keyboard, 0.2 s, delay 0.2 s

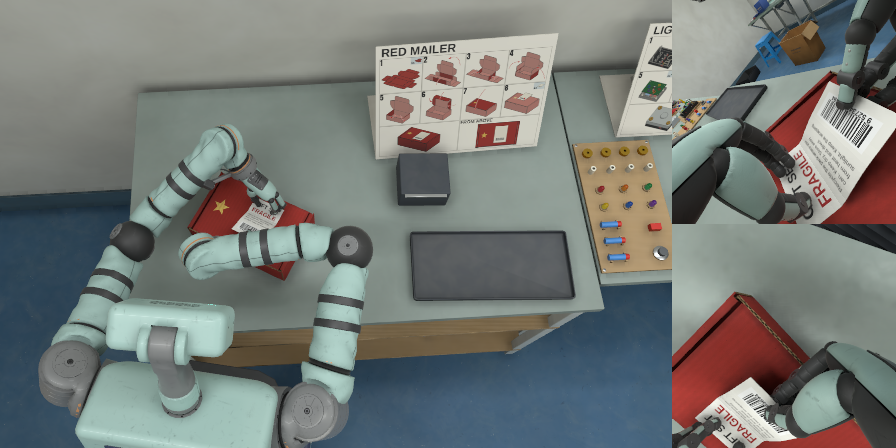R -191 1289 468, 40 42 81, -19 91 -37, 0, tips 12 32 104, 17 40 105, 4 41 104. L -156 1308 547, -1 99 -11, -90 3 44, 26, tips 13 -20 104, 18 -59 105, 4 -59 105. Base. Camera 1395, 1 93 36, 100 -1 0

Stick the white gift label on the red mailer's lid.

R> a1 L> x12 thumb 1 -10 -2 index 0 7 -2 middle 0 3 -2
